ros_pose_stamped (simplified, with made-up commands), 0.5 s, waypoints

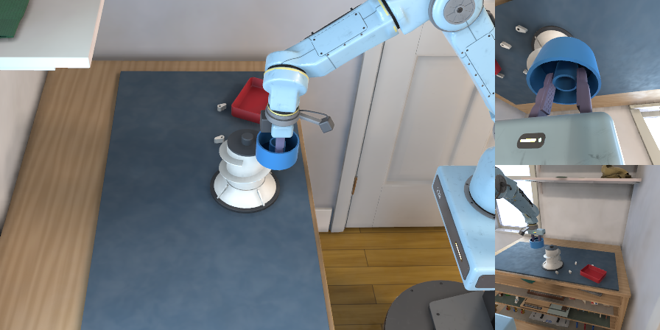R 594 20 222, 1 0 -100, -2 100 0, 33. Base. Camera 732 1052 1158, -5 -72 -69, -100 4 4
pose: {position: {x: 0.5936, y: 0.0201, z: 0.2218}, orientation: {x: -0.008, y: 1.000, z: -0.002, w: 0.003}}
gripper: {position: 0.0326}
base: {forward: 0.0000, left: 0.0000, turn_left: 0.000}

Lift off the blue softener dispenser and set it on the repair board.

pose: {position: {x: 0.5614, y: 0.0618, z: 0.1244}, orientation: {x: -0.009, y: 1.000, z: -0.001, w: 0.002}}
gripper: {position: 0.0010}
base: {forward: -0.0001, left: 0.0000, turn_left: 0.000}
